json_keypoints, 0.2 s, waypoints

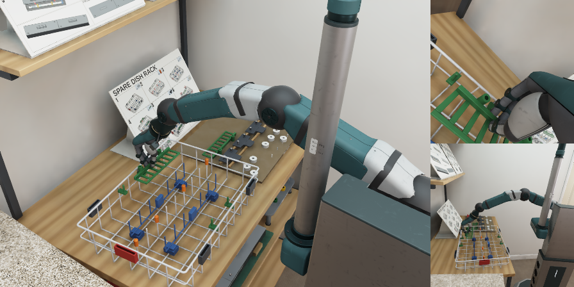R -6 748 143, 8 -7 -99, -16 98 -8, 3, tips 15 36 124, 24 54 125, 6 54 126. Base. Camera -696 -111 998, 62 53 -58, 65 -76 0
{"arm": {"points": [-15.2, 756.5, 262.8, -4.2, 736.6, 144.4, -8.0, 759.0, 142.5], "thumb": [15.0, 36.5, 124.4], "index": [24.1, 54.1, 125.3], "middle": [6.0, 54.5, 125.6]}, "base": [0.0, 0.0, 0.000]}

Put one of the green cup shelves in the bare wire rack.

{"arm": {"points": [-14.5, 756.6, 262.8, -3.9, 738.0, 144.3, -7.1, 757.7, 142.6], "thumb": [15.9, 49.8, 120.3], "index": [22.9, 49.0, 123.6], "middle": [5.5, 47.9, 122.6]}, "base": [-23.5, 0.1, -0.006]}
